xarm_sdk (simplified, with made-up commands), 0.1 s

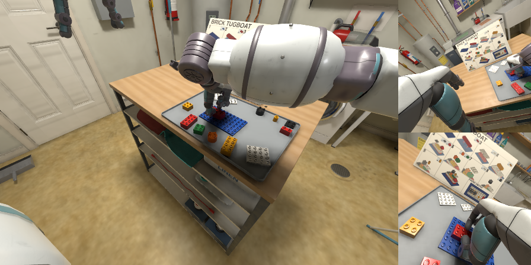R 698 204 27, 2 1 -100, 96 -28 2, 7, tips 24 40 132, 26 78 134, 8 56 78. L 534 495 301, 0 0 -100, -100 0 0, 119, tips 21 14 152, 30 -130 154, 6 -130 154. Camera 252 39 362, 64 35 -68, 48 -88 0
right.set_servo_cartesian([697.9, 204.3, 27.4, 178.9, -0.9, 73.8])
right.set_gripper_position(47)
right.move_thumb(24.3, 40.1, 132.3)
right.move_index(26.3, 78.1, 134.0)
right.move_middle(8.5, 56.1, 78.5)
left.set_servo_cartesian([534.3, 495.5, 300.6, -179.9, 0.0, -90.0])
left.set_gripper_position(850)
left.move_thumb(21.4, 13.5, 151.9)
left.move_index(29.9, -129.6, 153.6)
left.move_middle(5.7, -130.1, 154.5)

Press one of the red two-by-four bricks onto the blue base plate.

right.set_servo_cartesian([697.8, 204.0, 8.4, 179.2, -0.4, 73.9])
right.set_gripper_position(0)
right.move_thumb(25.1, 47.0, 129.3)
right.move_index(27.2, 70.2, 131.7)
right.move_middle(8.5, 56.1, 78.4)
left.set_servo_cartesian([536.4, 496.0, 299.5, -180.0, -0.1, -90.0])
